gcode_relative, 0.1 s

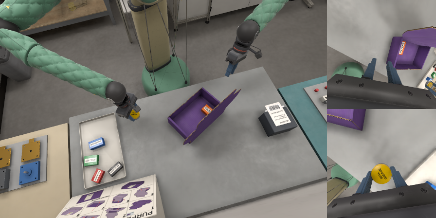R 606 -504 963, 14 10 -99, 60 -80 0, 50. L 704 11 1009, 20 -34 -92, 15 -92 37, 30. Base. Camera 1020 -512 1802, -39 16 -91, 53 84 -8

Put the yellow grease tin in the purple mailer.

T1 G91 G1 X8.2 Y25.8 Z4.2 A0.0 B-0.1 C-2.0 S40.3
T2 G91 G1 X-0.6 Y0.1 Z0.4
